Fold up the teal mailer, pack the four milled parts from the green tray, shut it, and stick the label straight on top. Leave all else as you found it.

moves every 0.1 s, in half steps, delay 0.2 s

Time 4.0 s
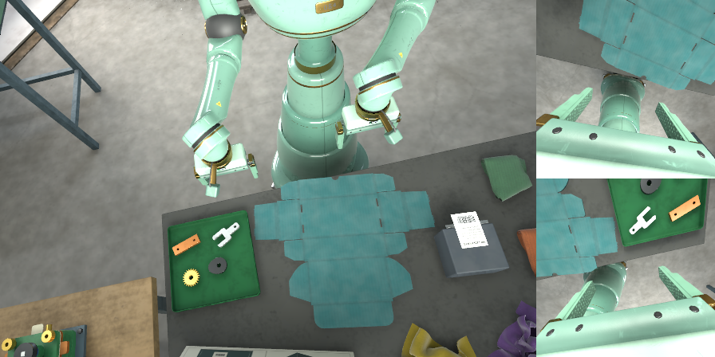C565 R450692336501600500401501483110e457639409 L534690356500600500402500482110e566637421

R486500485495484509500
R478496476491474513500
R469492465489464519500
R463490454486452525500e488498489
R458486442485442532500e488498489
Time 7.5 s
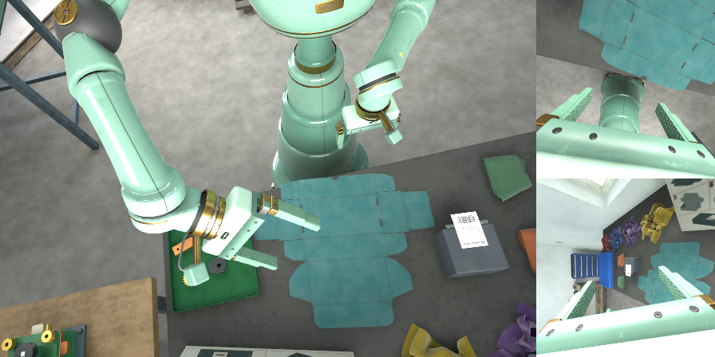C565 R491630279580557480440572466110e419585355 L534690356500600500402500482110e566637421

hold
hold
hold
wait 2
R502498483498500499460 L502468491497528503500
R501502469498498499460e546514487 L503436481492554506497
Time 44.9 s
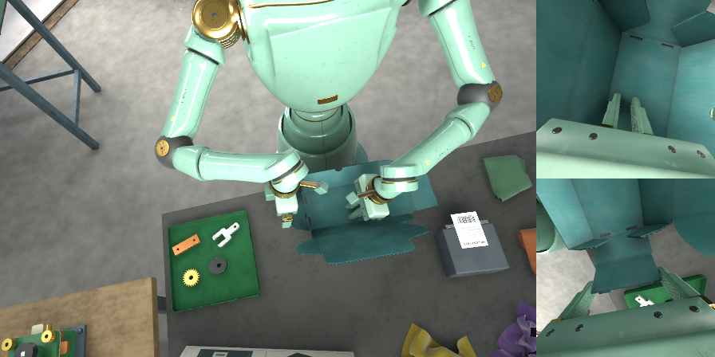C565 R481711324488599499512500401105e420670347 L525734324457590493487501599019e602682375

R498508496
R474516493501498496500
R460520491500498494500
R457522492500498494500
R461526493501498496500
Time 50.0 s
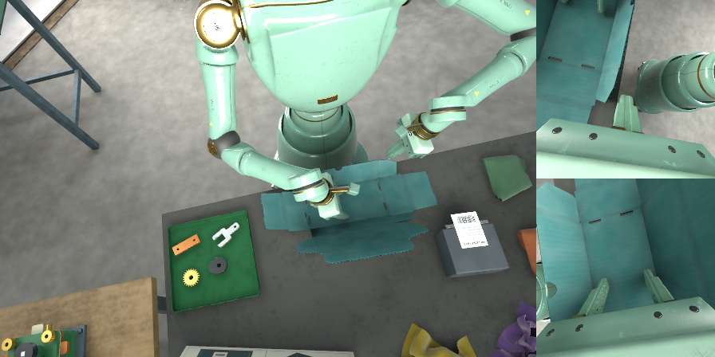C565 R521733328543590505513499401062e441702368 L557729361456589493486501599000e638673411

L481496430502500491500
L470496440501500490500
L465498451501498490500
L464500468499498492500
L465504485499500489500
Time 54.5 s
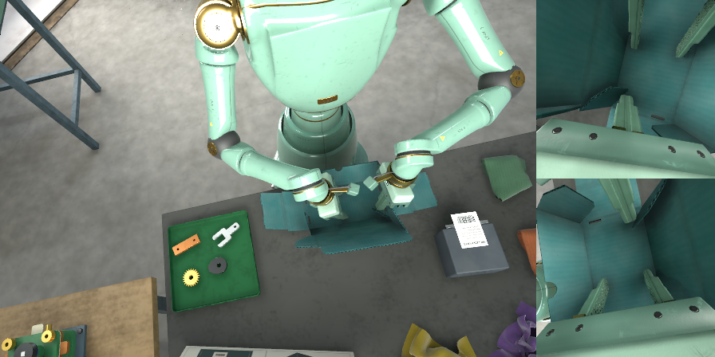C565 R520733328543590505513499401061e441702368 L545731325479595476486521597000e615680382

hold
L501502496501500498500
hold
L503496508499500504500
L509486529498502514500
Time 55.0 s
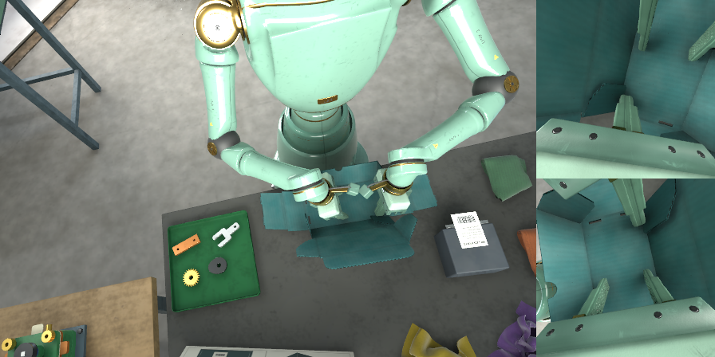C565 R520733328543590505513499401061e441702368 L544733322484596477486521597000e610679378

L517482539499504520500
L523484531498504517500
L537492524498504514500
L554498520498504514500
L549500514499502510500
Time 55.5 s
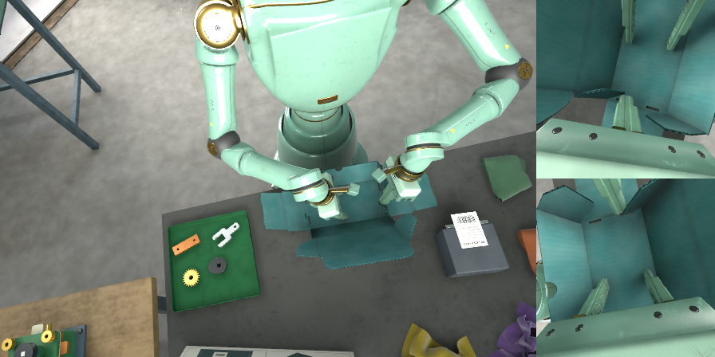C565 R520733328543590505513499401061e441702368 L549729329471593476486521597000e620679386

L524500505
L506500500
hold
hold
hold
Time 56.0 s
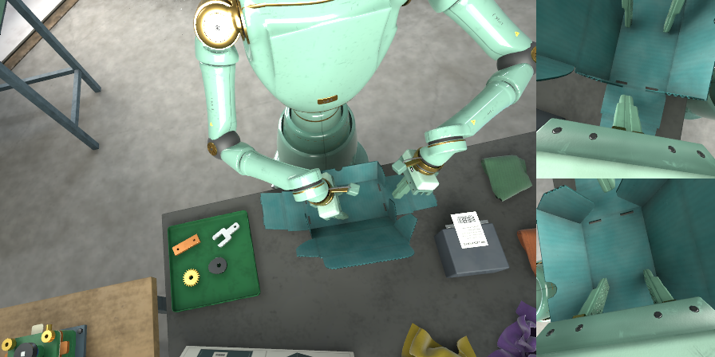C565 R520733328543590505513499401061e441702368 L557728332466591475486521597000e628677395

hold
L500504500
hold
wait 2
L526498510511498488537
L554496520520498475540
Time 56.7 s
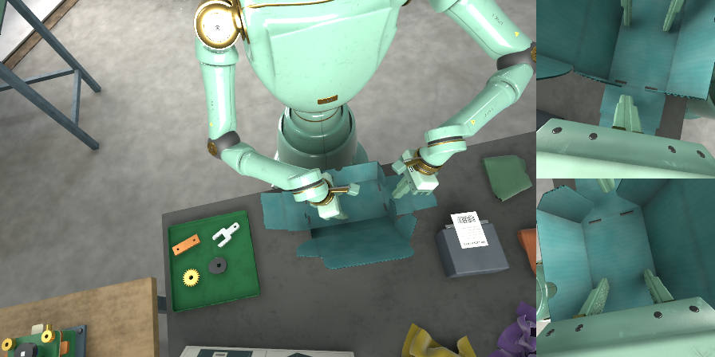C565 R520733328543590505513499401061e441702368 L557729332466591476486521597000e628677395

L565498522523498470540
L565502520523496470540
L560504513521496473540
L553506509518498476530
L537506506513498482500
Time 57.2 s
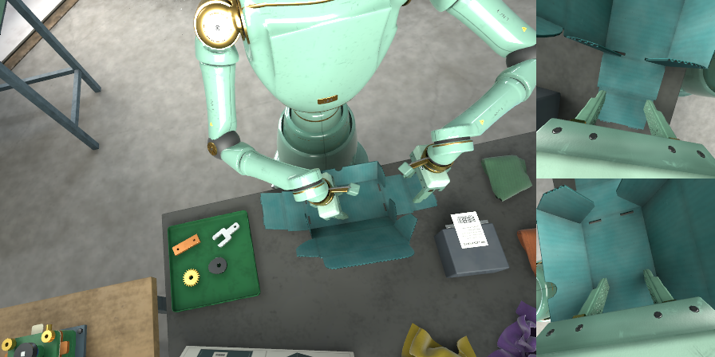C565 R520733328543590505513499401061e441702368 L569728337485598490487509599080e630671392

L523504501508498488500
L510502501505500494500
hold
hold
L504512495
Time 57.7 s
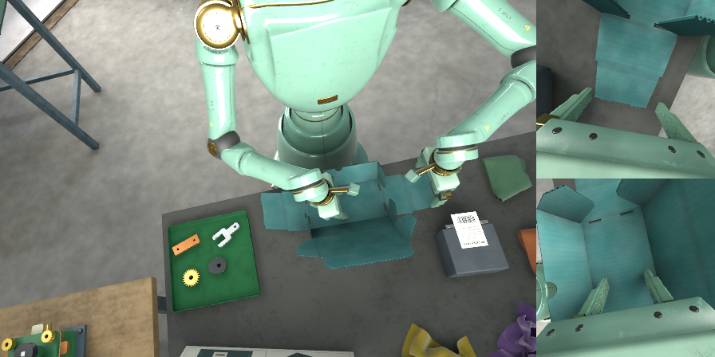C565 R520733328543590505513499401061e441702368 L578729339499600500486500599110e630668389

L508522494501500498500
L507524495
L501520498
L498516499
L500516497
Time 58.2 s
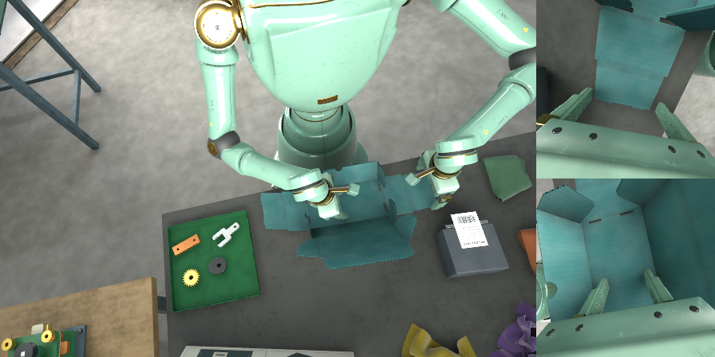C565 R520733328543590505513499401061e441702368 L579733338500600500486500599110e629669389

L501514498
L501516498500500500496
hold
L501512498501500498496
L500512500501500498496
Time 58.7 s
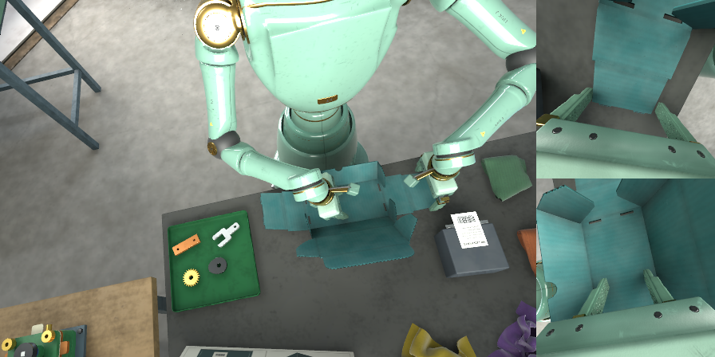C565 R520733328543590504513499401061e441702368 L579735338500600500486500599109e629671390

hold
L500512500502500501496
hold
L500512500501500498505
hold
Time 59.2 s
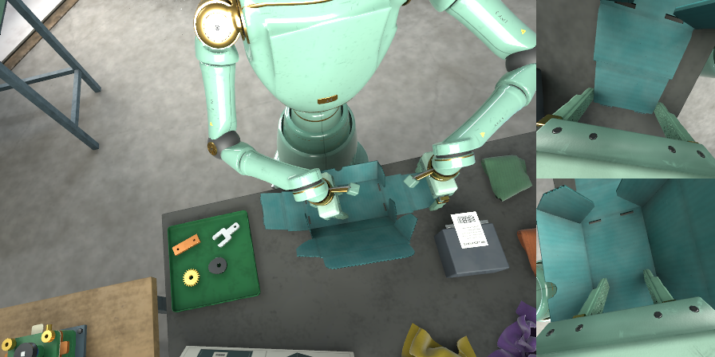C565 R520733328543590505513499401061e441702368 L579735338500600500486500599105e628671390

hold
L500500500
L500486500
L497472500501500498500
L494466498501500496500
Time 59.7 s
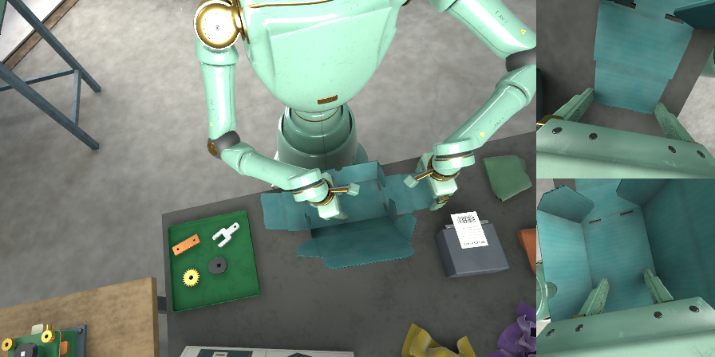C565 R520733328543590505513499401061e441702368 L579735338501600500486500599105e628671390

L489462498501500496500
L484456497501500496500
L477456496501500496500
L471456493501502496500
L464458493501502496500
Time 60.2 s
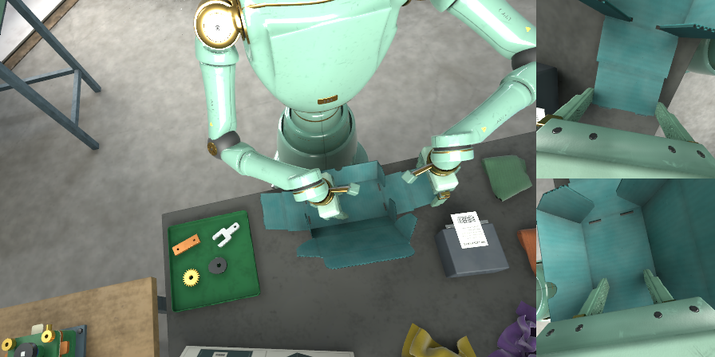C565 R520733328543590505513499401061e441702368 L577725338505600500485500599105e628665386

L460462491501502496500
L457470492501502496500
L455476490e466490465
L457484492501500498500
L460490491501500496500
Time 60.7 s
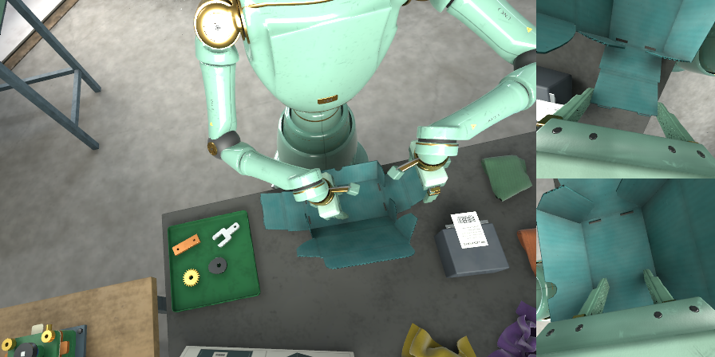C565 R520733328543590505513499401061e441702368 L568714337511599501486500599105e622658376

L465496491
L475500492
L503508497
L527516500499502504500
L540522503500502506500
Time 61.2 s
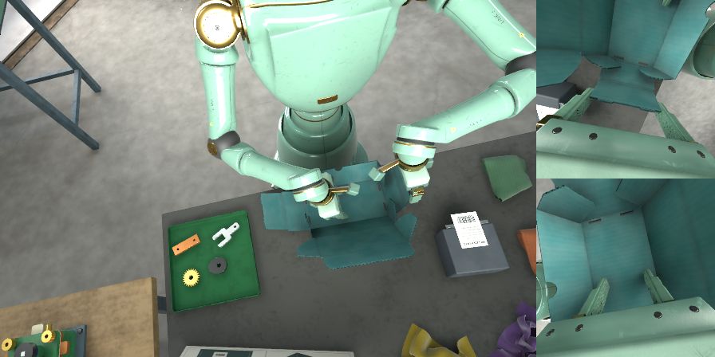C565 R520733328543590505513499401061e441702368 L559710336514599502485500599105e615655369

L543524503500502506500
L540526503500500506500
L536526502499500504510
L520516499
L507506498
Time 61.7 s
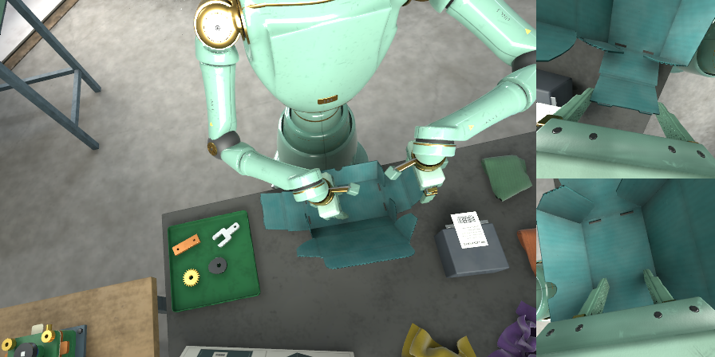C565 R520733328543590505513499401061e441702368 L569715337509600501486500599105e623659377

hold
R499522504 L498494499
R497498503 L498458499
R495470503 L503424500502494501496
R476438497 L515434507504464511500e525462514
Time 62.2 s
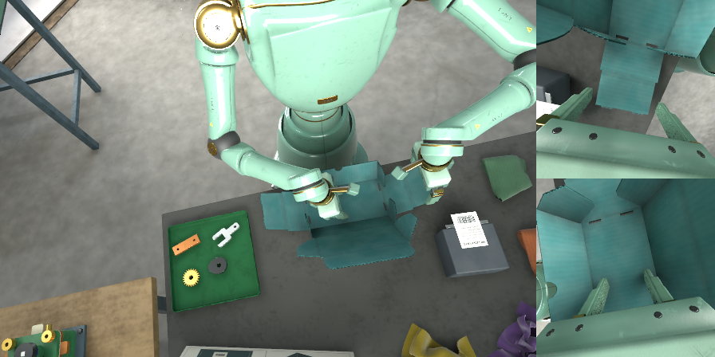C565 R520733328543590505513499401061e441702368 L571716337508600501486500599110e625660379

R453426493 L528466514504434522496
R443426490 L534498513505420528500
R441432488502500501512e451460474 L533516510505418528496
R451456492499498513500e470460471 L530528508505418528500
R463480494499498523521e488460465 L524534505505418528496
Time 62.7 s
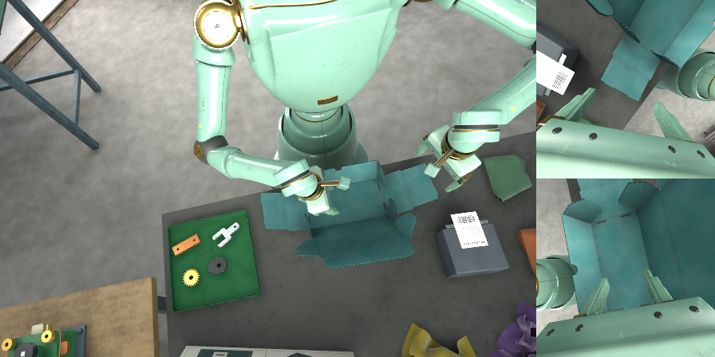C565 R512717327542591505513499401060e432695362 L576705339493600504447493584102e633653386

R468492494498498527500 L521540503505418528500
R468496494496500529511 L517542502505418528496
R467500492495500530500 L516540500505418528500
R468504494496498529512 L514538502505424525496
R471512496496498529500 L509524502501454514500
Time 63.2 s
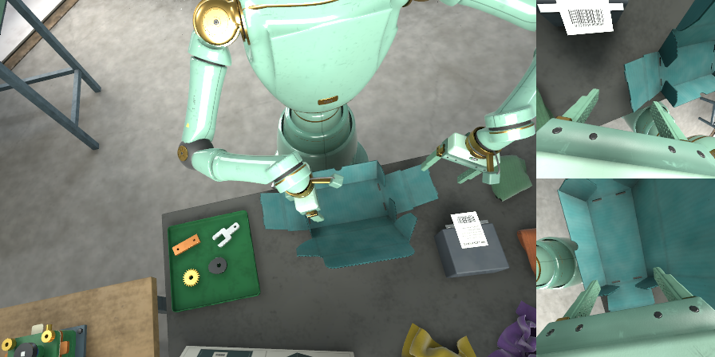C565 R501711325524597503514500401094e427684353 L583714340467594492407469522090e642657404

R477516496498500527500 L502508501499486504496
R486512498498500517500
L500500500500500500496
R499500502
L499500502500500500496
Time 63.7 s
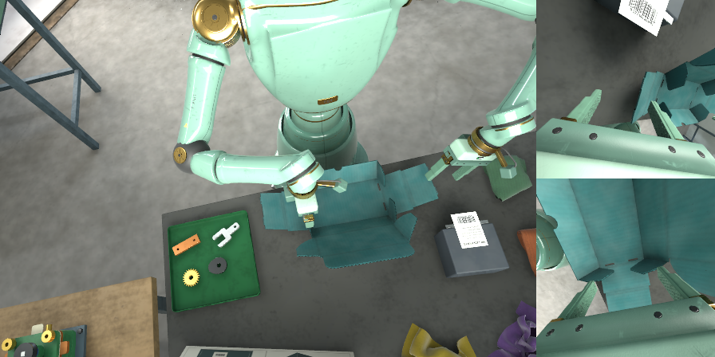C565 R495714324500600500514500401106e428677348 L585719340461590480410458487082e644658411

R500500500
L500500500500500500496
L499498502
R500500503 L500498503500500500496
L500498503
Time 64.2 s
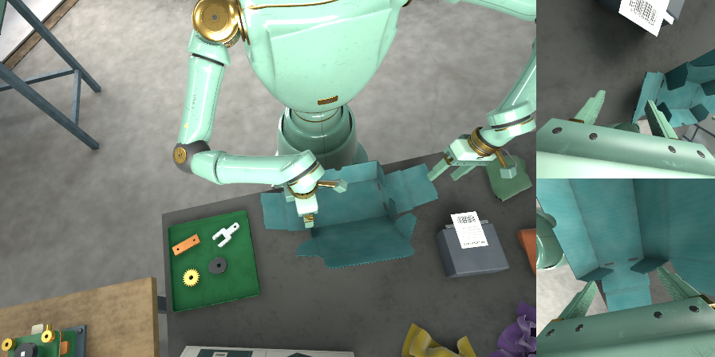C565 R494714324500600500514500401106e428677348 L585719340461590480410458487070e644658411

L499500502500500500496
L500500500
L500500500500500500496
hold
L499498502500500500496
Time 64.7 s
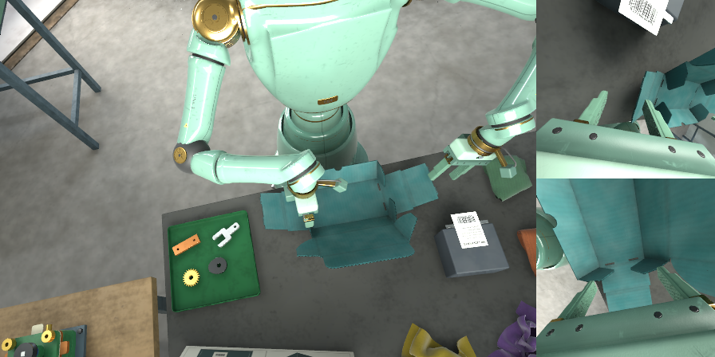C565 R495714324500600500514500401106e428677348 L585719340461590480410458487062e644658412

hold
L500500500500500500496
hold
L500500500500500500496
hold
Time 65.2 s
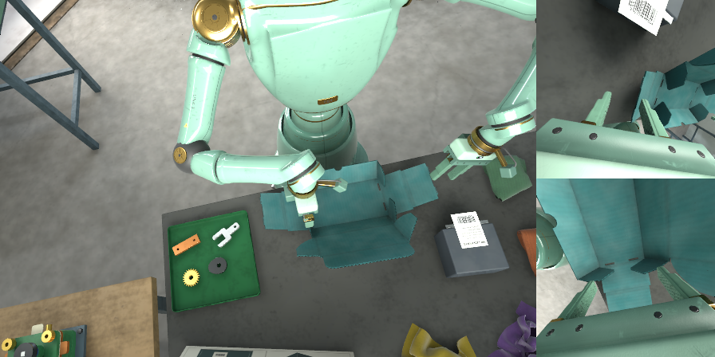C565 R494714324500600500514500401106e428677348 L585719340461590480410458487050e644658411

L500498503500500500496
hold
L500500500500500500496
L500500500
L499500502500500500496
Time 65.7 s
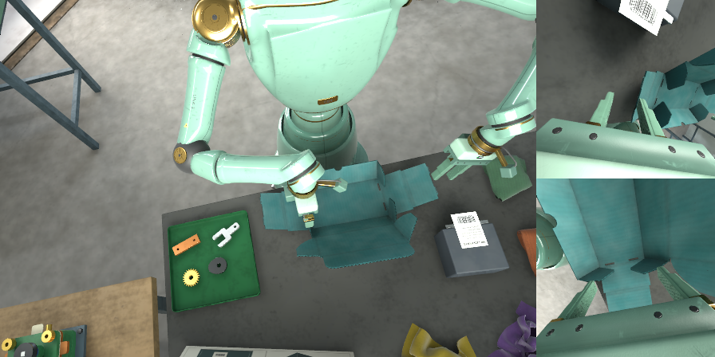C565 R494714324500600500514500401106e428677348 L585719340461590481410458487042e644658412

hold
L500500500500500500496
hold
L500498500500500500496
hold
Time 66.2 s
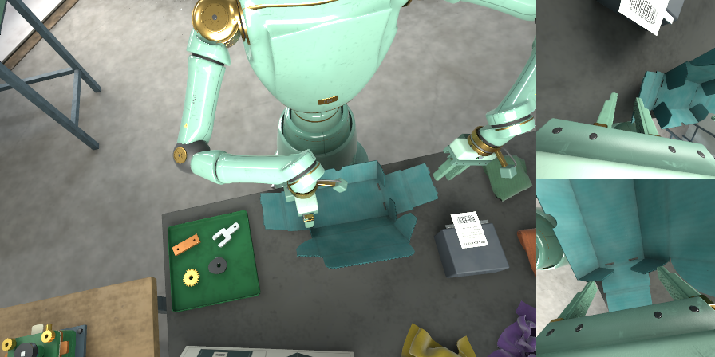C565 R494714324500600500514500401106e428677348 L585719340461590481410458487030e644658411

L499498502500500500496
hold
L502500501500500500496
hold
L499500502500500500496
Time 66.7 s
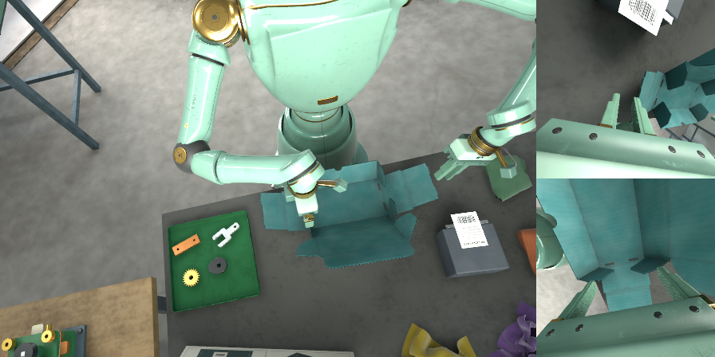C565 R495714324500600500514500401106e428677348 L585719340461590481410458487022e644658411

hold
L499498502500500500496
L500498500
L500500500500500500497
L500500500
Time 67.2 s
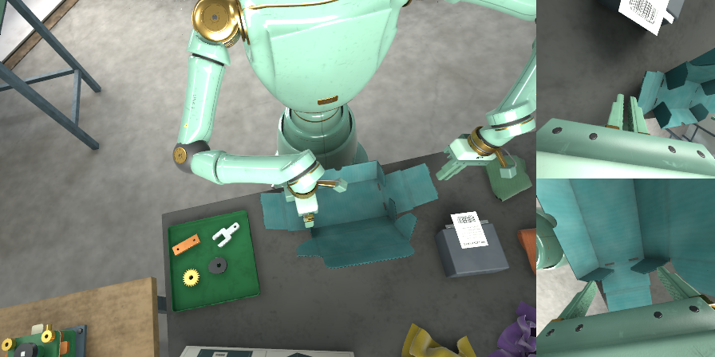C565 R494714324500600500514500401106e428677348 L585719340461590481410458487010e644658412

R500502503500500500497 L500500500500500500497
R500510506
R499518507498502499500
R498520506e500524516 L500498503
R497516503
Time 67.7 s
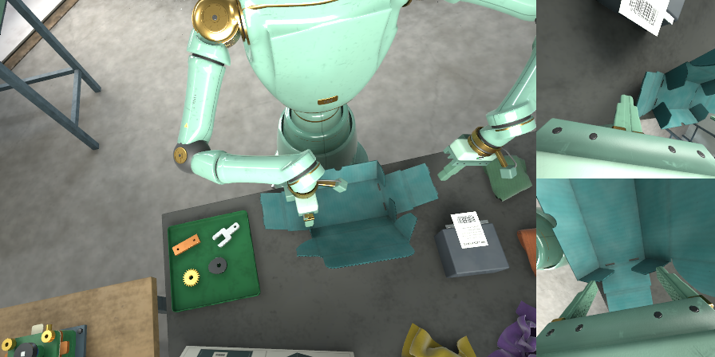C565 R495715324500600500514500401103e428678348 L585719340461590481410458487000e644658411

R502510501
R500510503502500501486
hold
R500510506503500500480
R502510507
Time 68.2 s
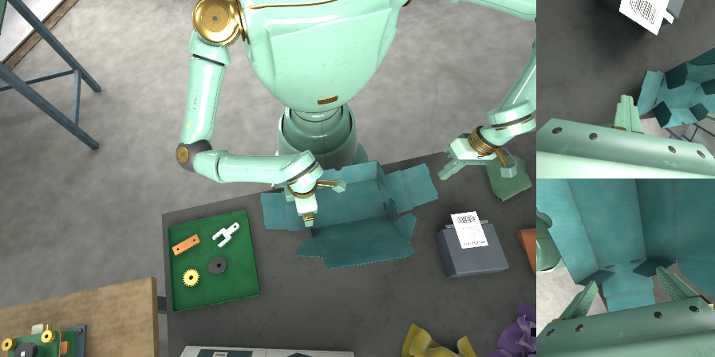C565 R494717325500600499513499401094e428681350 L585719340461590481410458487000e644658412

R502508507503500500487
R500510506
R500510503502498501487
R500512503
R500512503503500500492
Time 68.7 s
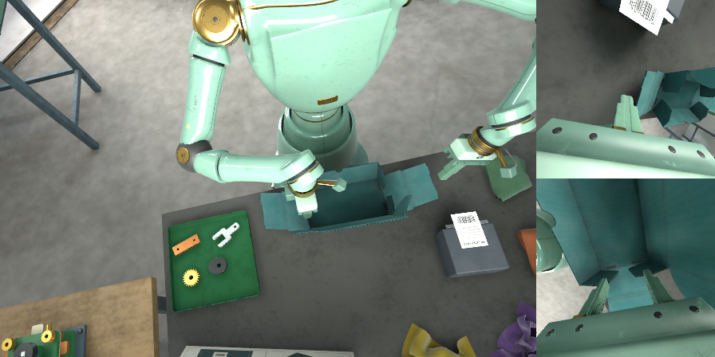C565 R495718326501600499513499401061e428681350 L585719340461590481410458487000e644658412

R500514503
R499514502502500501491
R499518502
R499518502500500500493
R499520502 L498500499
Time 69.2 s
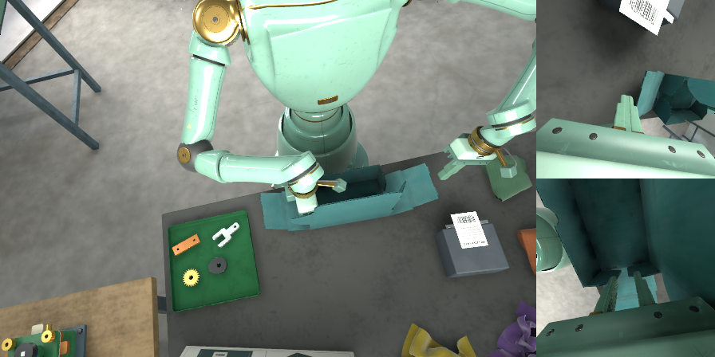C565 R495719326500600500514500401029e428682351 L585719340461590481410458487000e644658412

R499518502502500501494
R499522502
R499522504
hold
hold
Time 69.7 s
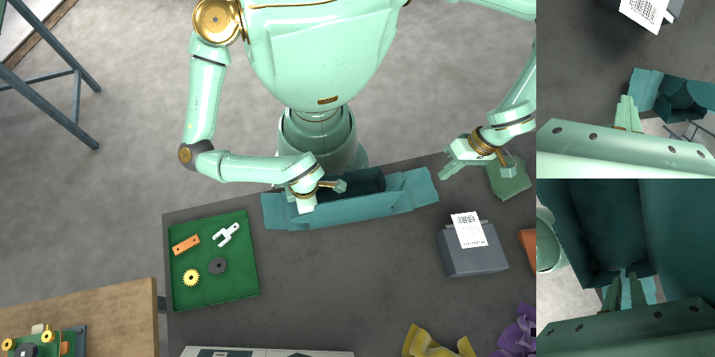C565 R495721325500600498514498401015e429683352 L585719340461590481410458487000e644658411

R500522503491500498500 L483476507492498493500
R500524500479500497496 L466454515484496488500
R497524500476500497500e491536537 L451452513482496487500
R499522502477500496500e490536539 L444462507483496486500
R499522504480498496500e490530536 L438472501483494486500
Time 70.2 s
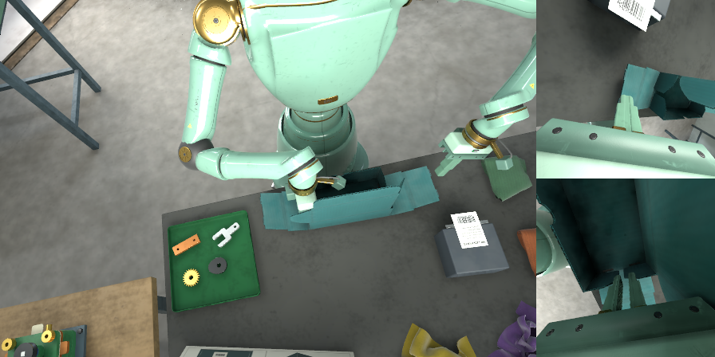C565 R495721325502599488513488402010e428685354 L581714342465590474409461488000e645657412

R499522504483498498500 L435478496483494486500
R499520504493500499500 L431484491485496487500
R498520506500500500503 L432488483482496487500
R498520506504500501503 L433492476482494487500
R498520506507498501503 L438494467482494487500
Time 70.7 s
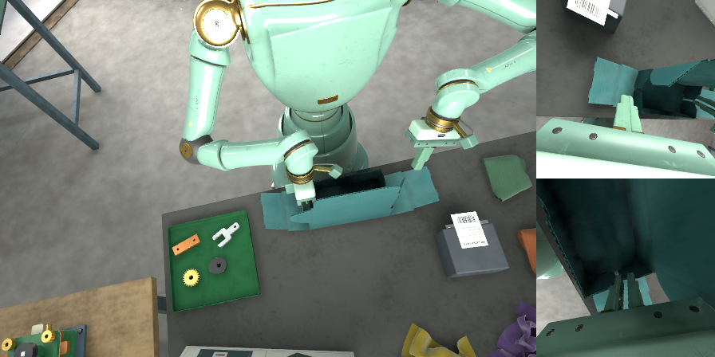C565 R495722324505594467513467406009e425691361 L564707342479589459405472489000e639661400

R498520506507498501503 L453498454482496487500
R498520506507500501503 L469502447485496487500
R500520506507500501503 L485502466491496492500
R500520506506500500503 L496500489
R499520507504500501503
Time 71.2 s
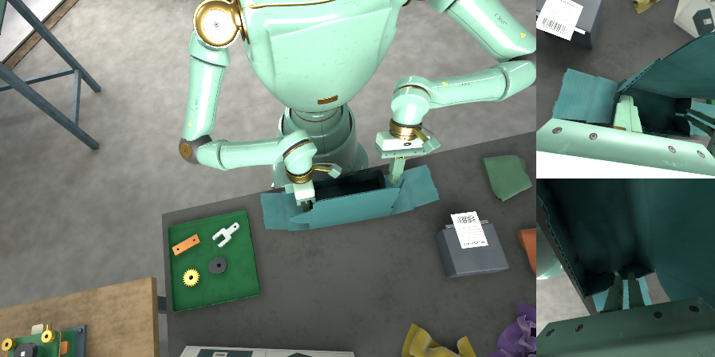C565 R495722324505594467513467407010e425691361 L550706332492582444402482488000e624668382

R499522507506500502503
R499522507507500501503
R499522507507500501503
R499522507507500501503 L501500498
R499522507507500501503 L512500492499500502500
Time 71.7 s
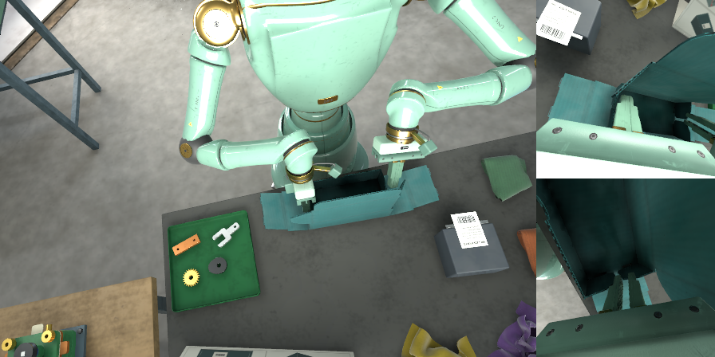C565 R495722324505594467513466407011e425691361 L550706331493582443402483487000e623668381

R499522507507500501497 L523500486498500506500
L530500481499500510500
L531500477499500510500
L526500470498500511500
L523502467498500511500
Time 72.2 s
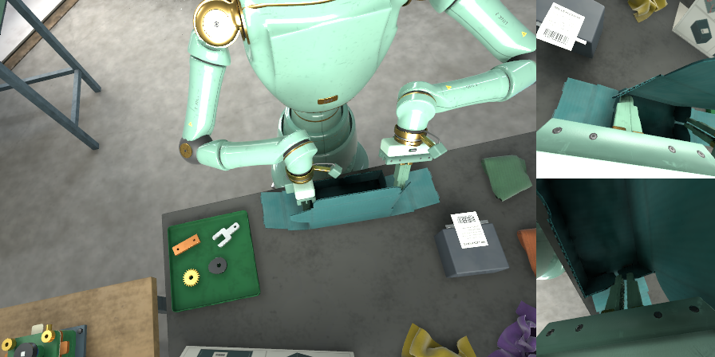C565 R495722324505594467513467407007e425691361 L554706328490581442403479487000e627668385

L518502468498500511500
L511504469499500510500
L504502480
L501500493499500502500
hold
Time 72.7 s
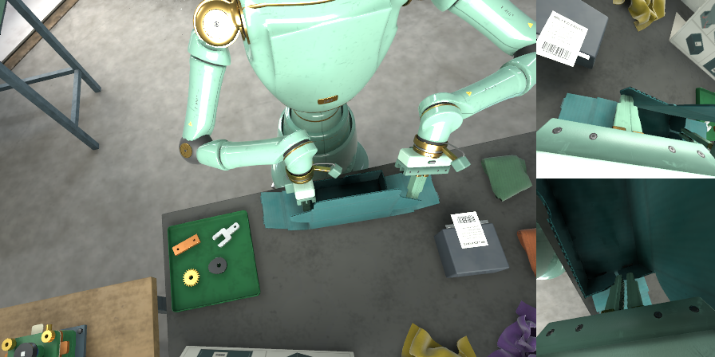C565 R495722325505594467513467407007e425691361 L559706320481579441406469488000e631667390

hold
L495498485499500513500
L488496471499502523500
L487498470497502524500
L487500475496500523500
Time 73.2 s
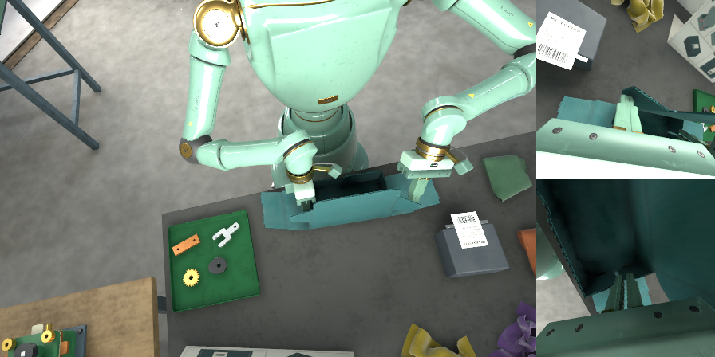C565 R495722325505594467513467407007e425691361 L559706318478577441407464488000e631667391

L492500485498500514500
L500500497500500503500
L512498516502500486500
L529500536503500476500
L553506549505502488500e540472543
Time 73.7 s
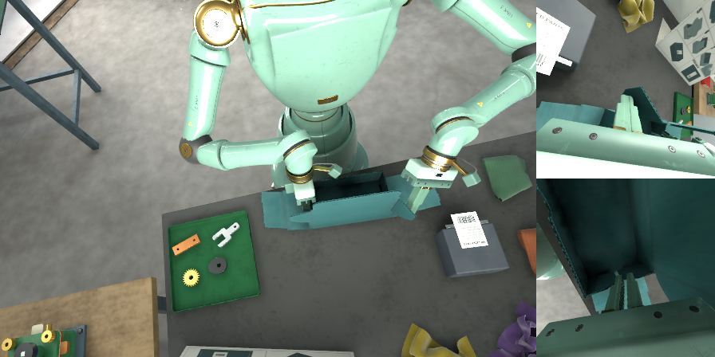C565 R495722325505594467513467406007e425691361 L557706313466572440414451490000e631669392

L573512553506504508500e557462581
L583522551508506518500
L581530547509506521500
L579542537507506522500
L576552526506504521500
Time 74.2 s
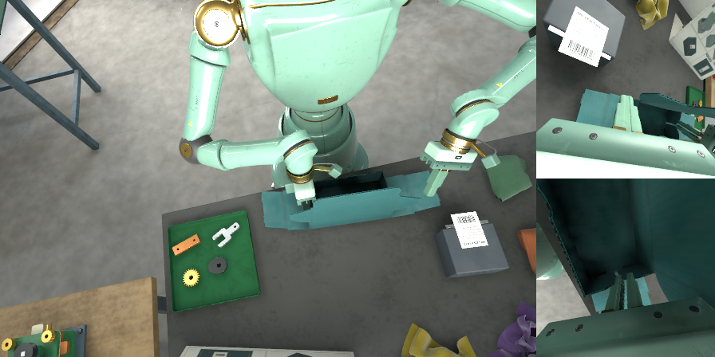C565 R495722325505594467513467406007e425691361 L573708326466576444412454490000e642661407

L560558507505504518500
L541558496504504514500
L522544493502502510500
L512526495503502505500
L505512497
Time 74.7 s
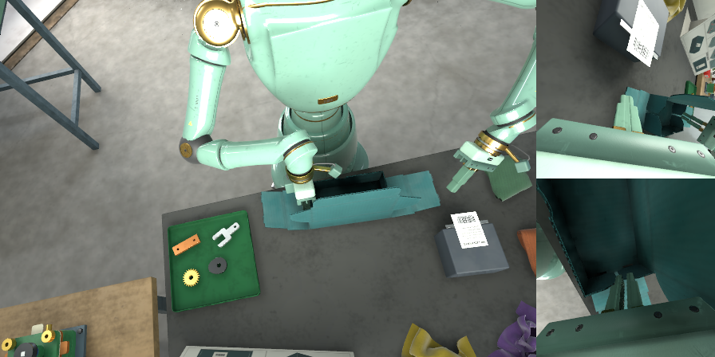C565 R495722325505594467513467406007e425691361 L590722331451571450421439491000e646658420

L501504498500500500500
hold
hold
L491514495500502503500
L481526489501504508500
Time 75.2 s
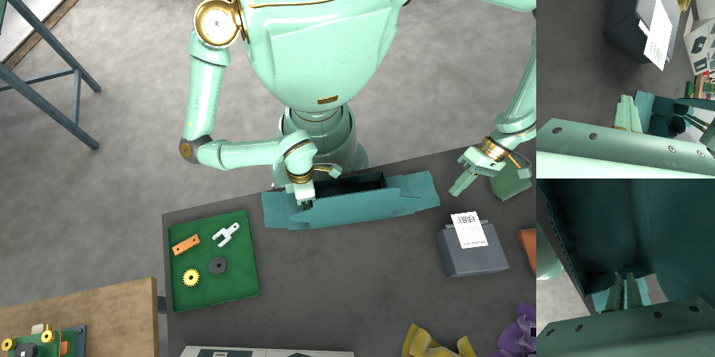C565 R495722325505594467513467406007e425691361 L592726330448570451423437491000e645659419

L475528489501502508500
L473522492499502507500
R497520503504500501500 L473506495
L471486496
L469464496
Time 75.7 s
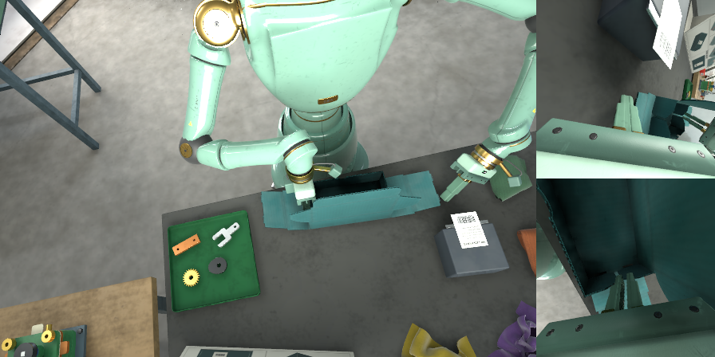C565 R495722325505594467513467406007e425691361 L587731329443567452427432493000e643665416

L469450496502500501510
L466444494500500506500
L460446494499500507523
R498520506 L454452495499500510500
L454460495499500513500
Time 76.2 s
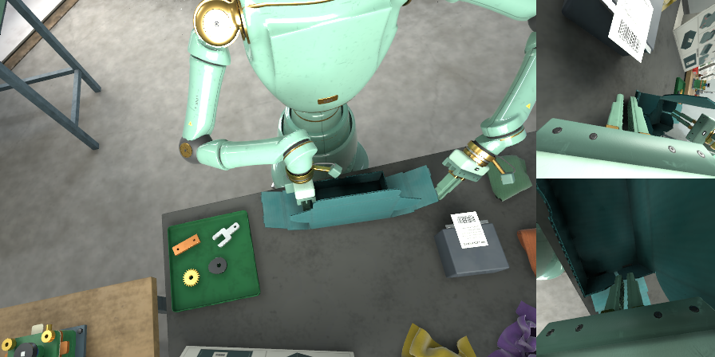C565 R495722324505594467513466407008e425691361 L579721328442566452428431492010e643662414

L471478496
L490492496
hold
hold
L469498496500500503507e496504486
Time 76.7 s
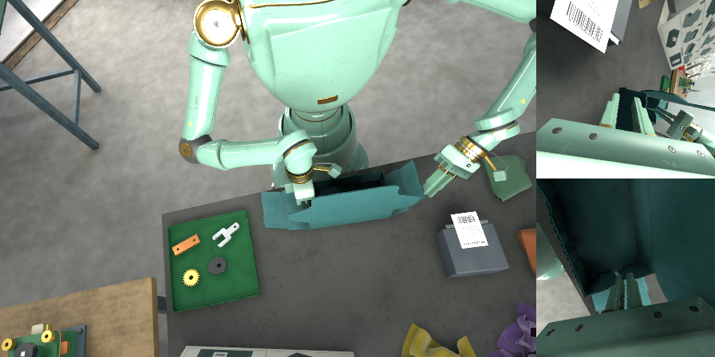C565 R495722325505594467513467407006e425691361 L570713327438561452433426493023e643662412

L439496494499500504512e487514470
L429498494499500504500e482522466
L434502493499500504507
L447506494
L460510497500500500505
